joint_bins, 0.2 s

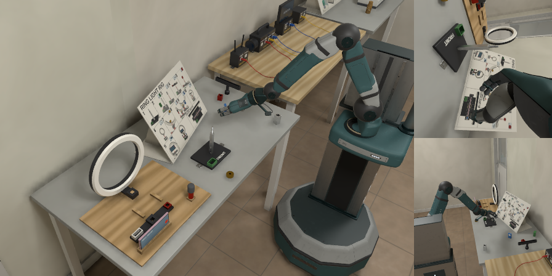R joints 65 23 122 -23 -55, 285 -536 127, -24 -65 -72, 91 -42 7, 51, tips 15 14 125, 21 79 125, 4 80 125. Torso joints 519. Base. Camera 1492 142 1148, -64 -41 -65, -57 82 3

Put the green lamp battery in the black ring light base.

143 138 122 120 116 135 128 128 128 128 128 128 128 128 128 128 128 128 128
